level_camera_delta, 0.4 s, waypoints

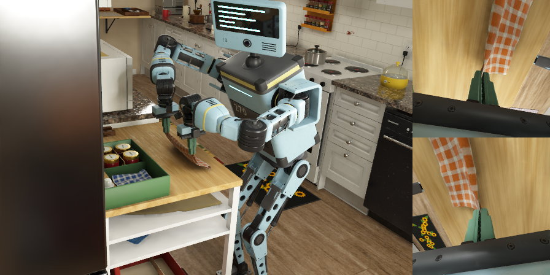R -136 756 1865, 6 100 4, -86 8 -50, 2. L -12 757 1651, 7 100 4, 87 -8 49, 2. Base. Camera 848, 2 39 92, 100 -6 0

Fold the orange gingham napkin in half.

R467534481501500499501 L467533482501500499501 B500500500
